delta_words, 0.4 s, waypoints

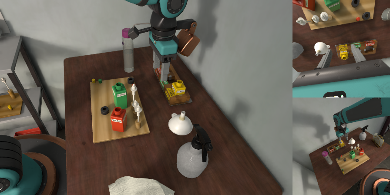R 53 384 519, 0 100 0, -30 0 95, 60. Camera 522, 1 70 72, 100 -2 0

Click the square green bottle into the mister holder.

R left 129 up 13 near 37 ccw 6
